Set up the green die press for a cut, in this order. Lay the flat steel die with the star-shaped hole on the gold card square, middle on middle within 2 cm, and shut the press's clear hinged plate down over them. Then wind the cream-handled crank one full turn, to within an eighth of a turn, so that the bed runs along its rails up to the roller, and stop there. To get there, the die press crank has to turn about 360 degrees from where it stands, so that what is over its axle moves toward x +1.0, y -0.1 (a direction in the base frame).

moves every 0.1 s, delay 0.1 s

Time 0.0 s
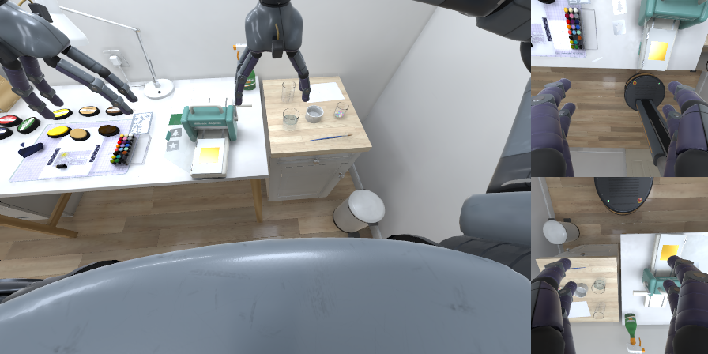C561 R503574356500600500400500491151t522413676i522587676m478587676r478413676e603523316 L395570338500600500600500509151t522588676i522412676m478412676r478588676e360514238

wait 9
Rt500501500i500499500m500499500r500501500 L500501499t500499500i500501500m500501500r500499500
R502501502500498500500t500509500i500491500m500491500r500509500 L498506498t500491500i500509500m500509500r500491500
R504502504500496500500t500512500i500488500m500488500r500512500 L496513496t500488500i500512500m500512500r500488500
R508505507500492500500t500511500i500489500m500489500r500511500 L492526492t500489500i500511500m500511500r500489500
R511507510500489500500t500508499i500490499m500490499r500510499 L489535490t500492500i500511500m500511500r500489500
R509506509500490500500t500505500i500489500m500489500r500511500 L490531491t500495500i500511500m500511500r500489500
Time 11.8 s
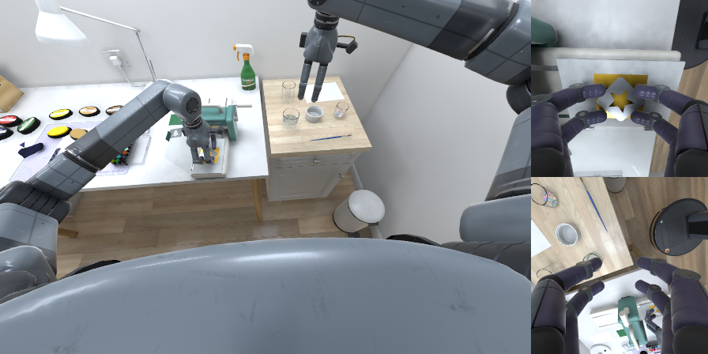C561 R536595389500600500474500403054t522463676i522536676m478536676r478463676e613538312 L438654362500600500504500400038t522529656i522471656m478472655r478527655e375588277

L500500500
hold
Li500507497r500495498
Lt500498500i500504500m500503501r500498501
L500499500t500503504i500497504m500496505r500505505
Lt500507505i500492506m500491507r500510507
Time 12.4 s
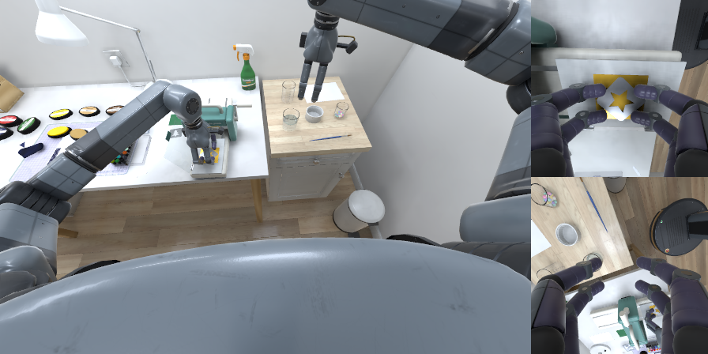C561 R536595389500600500474500403054t522463676i522536676m478536676r478463676e613538312 L438654362500600500504500400038t522529656i522472656m478472656r478527656e375588277

Lt500509506i500490506m500490506r500511507
Lt500508504r500510505
Lt500504501i500495502m500494502r500508503
Lt500502500i500496501
Lt500503500i500497501m500496501r500506502
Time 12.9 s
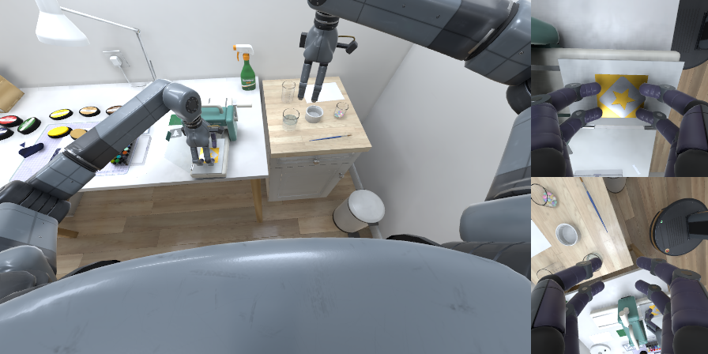C561 R536595389500600500474500403054t522463676i522536676m478536676r478463676e613538313 L438653362500600500504500400056t522538662i522463662m478462662r478538662e375587277

L500501499t500499500
L500499499t500499500m500498501
L500497500r500503501
L500493500i500501500m500502500r500501501
L500489500501499500500r500497499
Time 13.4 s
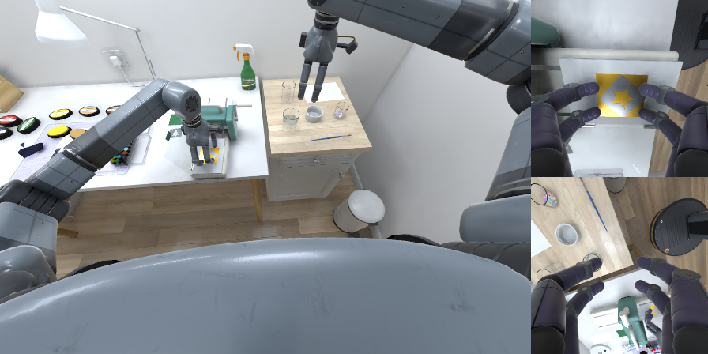C561 R536595389500600500474500403054t522463676i522536676m478536676r478463676e613538312 L438651362500600500504500400058t522537662i522461663m478460663r478542664e375587277

L499485499500497500500i500502499m500502499r500496498e499499500
L499478499500492500500e500499501
L500472500500487500500r500498499
L499471500500484500500
L499472500500483500500
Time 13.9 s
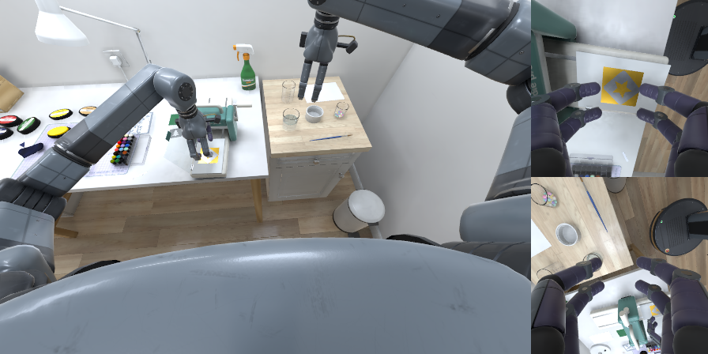C561 R536595389500600500474500403054t522463676i522536676m478536676r478463676e613538312 L438639362500600500522500402056t522538662i522462662m478462662r478538662e374585278

L499473500500482500500
L498473500499482500500
L498474499499482500500
L499474500500482500500e499491505
L498476500500482500500e496485505
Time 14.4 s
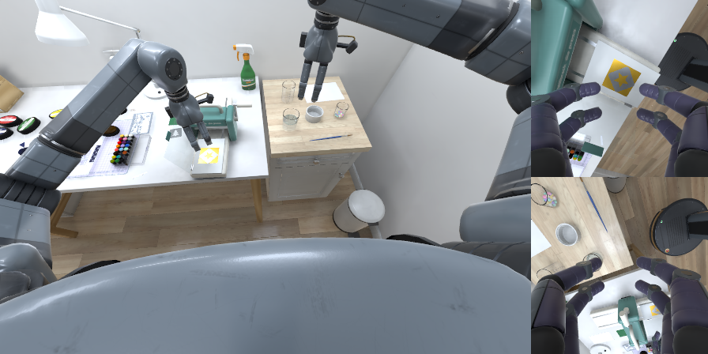C561 R536595389500600500474500403054t522463676i522536676m478536676r478463676e613538312 L437625362500600500551500414056t522538662i522462662m478462662r478538662e374583280

L495478499500482501500e494482504
L493480499500482500500e493482501
L491483499500483500500
L487487500499483500500
L486490499499482500500
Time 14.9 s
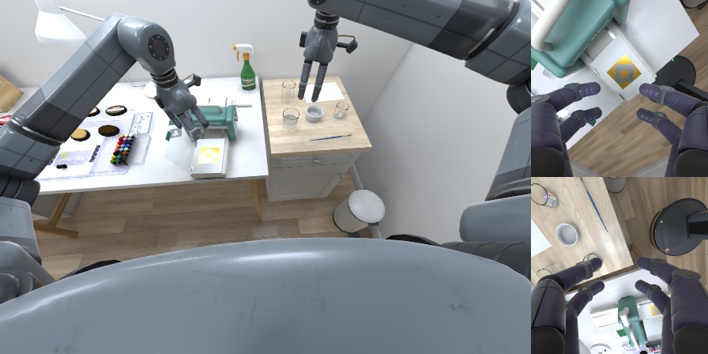C561 R536595389500600500474500403054t522463676i522536676m478536676r478463676e613538312 L433614362500600500579500438056t522538662i522462662m478462662r478538662e370574280

L483493499500482500500
L480495499500482500500
L478499499500482500500
L476501499500482500500
L474503499500482500500
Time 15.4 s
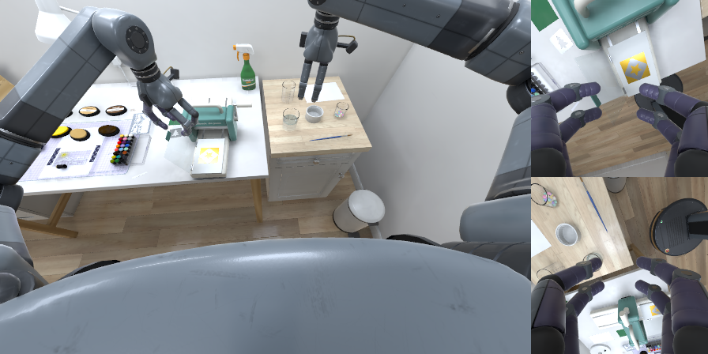C561 R536595389500600500474500403054t522463676i522536676m478536676r478463676e613538312 L422612361500600500595500469056t522538662i522462662m478462662r478538662e366572275

L474504499500482500500
L475504499500483500500
L477503500500485500500
L482503499500488500500
L487502499500492500500
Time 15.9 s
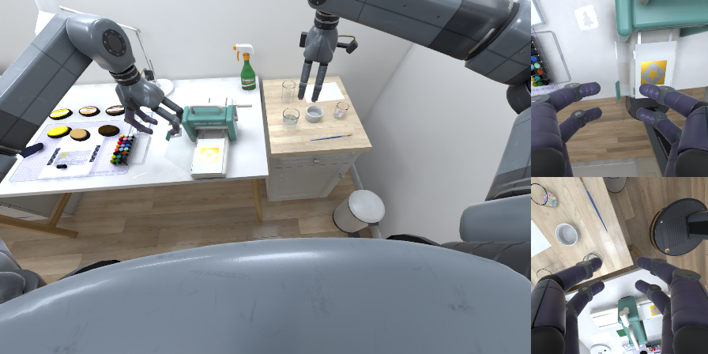C561 R536595389500600500474500403054t522463676i522536676m478536676r478463676e613538312 L409614361501600500600499498056t522538662i522462662m478462662r478538662e363570268

L492501500500495501500
L496501500500497501500
L498500500500498500500
hold
hold
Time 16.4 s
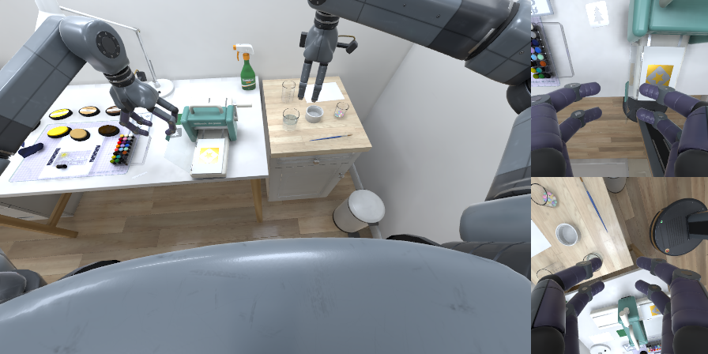C561 R536595389500600500474500403054t522463676i522536676m478536676r478463676e613538312 L406614361500600500600500505056t522538662i522462662m478462662r478538662e362570267

hold
L503506500t500492494i500509494m500509494r500491494
L505512500t500488494i500512494m500512494r500487494
L506517500i500511495m500511495
L507519501t500494498i500506498m500506498
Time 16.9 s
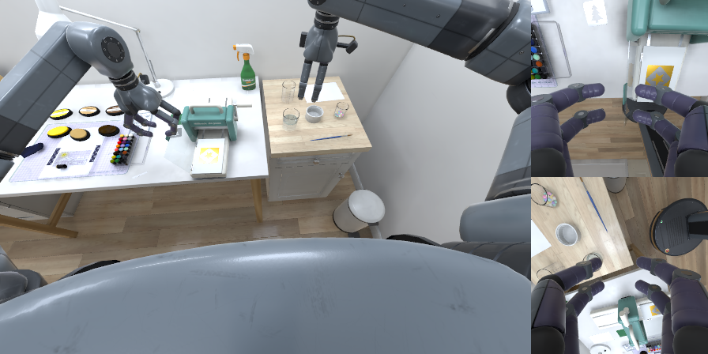C561 R536595389500600500474500403054t522463676i522536676m478536676r478463676e613538312 L408619361500600500600500504035t522527656i522473657m478472657r478527657e362571267

L511519501m500503499r500497499
L515516501500500501500t500508503i500504498m500504498r500496498
L523509501500501502500t500499501i500501500m500501500r500499500
L530502501500501504500t500498499
L534501501500500507500t500495498
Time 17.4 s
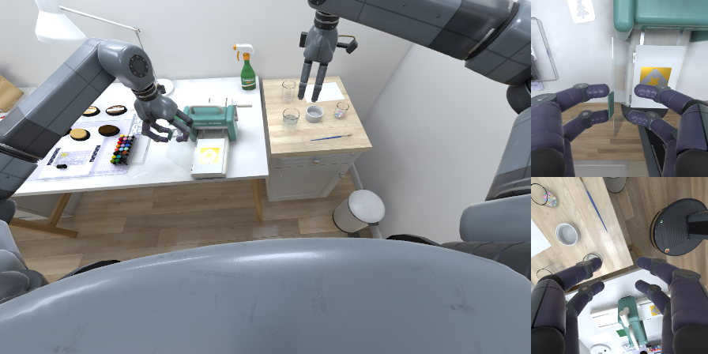C561 R536595389500600500474500403054t522463676i522536676m478536676r478463676e613538312 L418626362497600499600503504031t522526657i522476656m478476656r478524656e366575272

L536505501500500510500r500501500
L536510501500500513500
L535514501500500515500e524499534
L532518501500500516500e524491535
L529520501500500516500e526488535
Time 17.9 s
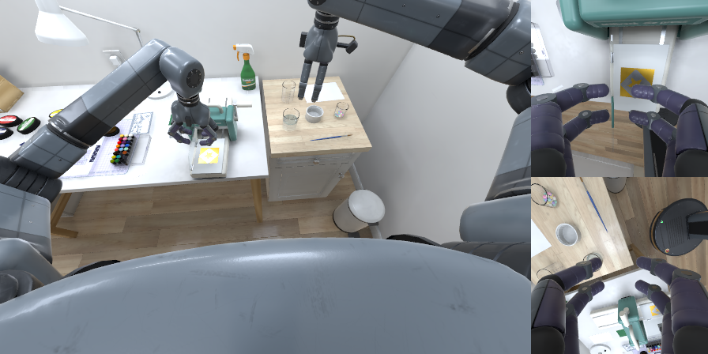C561 R536595389500600500474500403054t522463676i522536676m478536676r478463676e613538312 L436632362472596499596528504030t522525656i522476656m478476656r478525656e378576289

L527524500499500514500e528488533
L524525500500500513500e529489530
L518526500500500511500e526492524
L514525500500500509500e524493520
L510523500500500506500e520495515
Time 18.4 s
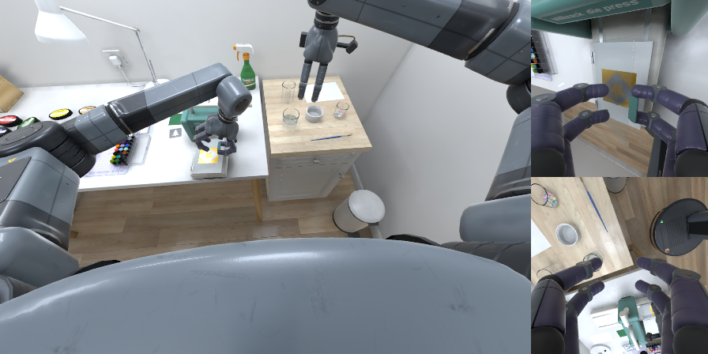C561 R536595389500600500474500403054t522463676i522536676m478536676r478463676e613538312 L447645362450587498587550504030t522525656i522476656m478476656r478525656e393571305

L508520500500501504500e515495511
L507517500
L507513500
L509508500r500499500
L511502500
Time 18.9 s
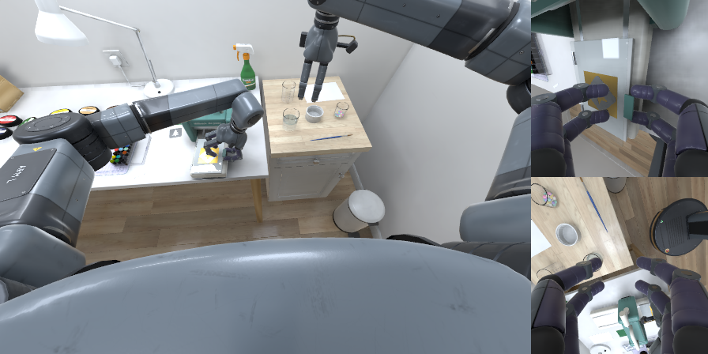C561 R536595389500600500474500403054t522463676i522536676m478536676r478463676e613538312 L451653363447585498585553503029t522524655i522476656m478476656r478524655e399571309

L510501500
L508498500e506494505
L506493500e505485507
L504485501501498500500e503480507
L500476502502493498500e496478503
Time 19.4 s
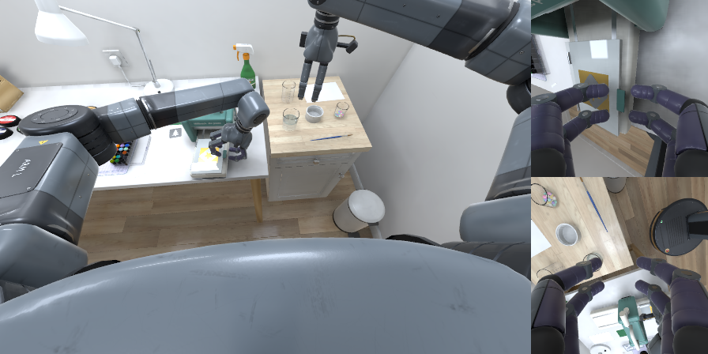C561 R536595389500600500474500403054t522463676i522536676m478536676r478463676e613538312 L455650363447585498585553504029t522524656i522476656m478476656r478524656e402566311

L496469503503489496500e492475501
L491468504504485496500e488474498
L488471505505483495500
L486472505505482495500
L487473505504482495500e487482494
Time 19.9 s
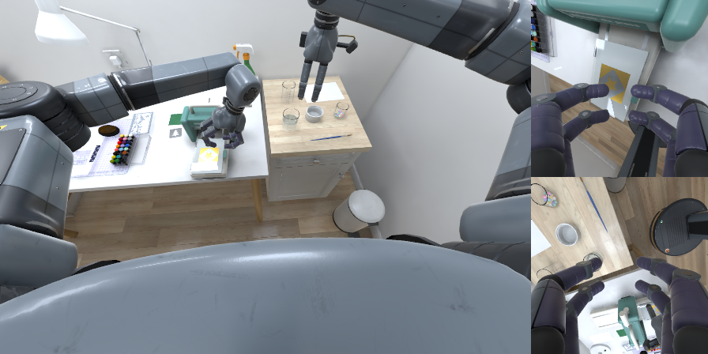C561 R536595389500600500474500403054t522463676i522536676m478536676r478463676e613538312 L451634365456589492584545532029t522524656i522476656m478476656r478524656e395556309

R498500500501498501500 L487473505505482495500e488480494
R496501501502496502500 L487473506505482495500
R487504502505494505500 L487475506505482495500
R475507504507491507500 L487477507505482495500
R463510507507490507500 L487480509505482495500
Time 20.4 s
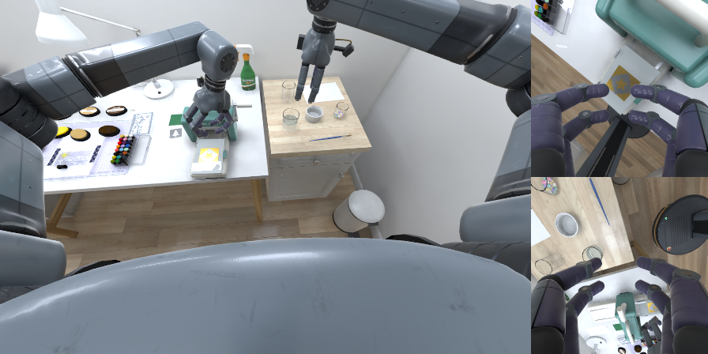C561 R530597390493600506483505402054t522463676i522536676m478536676r478463676e614540312 L444621368468594488571532563029t522524656i522476656m478476656r478524656e387550305

R454512508507490507500 L487483511505483496500
R451514509507492506500e481506515 L488486514505483496500
R451514510506493505500e478504516 L489487516505482495500
R451513510505494505500e475505517 L489490517505482495500
R451512509504495505500 L490492518505483495500
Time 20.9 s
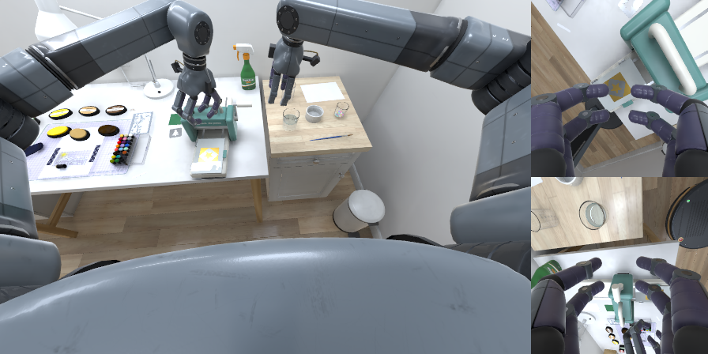C561 R503604395481597515497514401054t522463676i522536676m478536676r478463676e603543320 L438613376481597488548520586029t522524656i522476656m478476656r478524656e384549302

R453512508504496504500 L490496520505483495500
R456512508504496504500 L490498522506482495500
R465509507503497503500 L491501524506482495500
R475506505503498503500 L491504525505483495500
R485504503e493501503 L493505526505484496500
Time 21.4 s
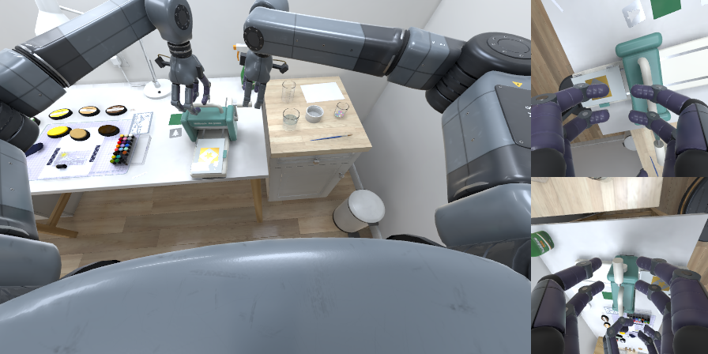C561 R482609399475595518503520402054t522463676i522536676m478537676r478463676e590547327 L433613389493600493518508598029t522524656i522476656m478476656r478524656e384550302

R492502501501499501500e495499502 L494506525506485496500
R497501501e497498501 L496505520505488497500
R499501500 L496505515503491498500
L497502510502494498500
L498501505502496499500
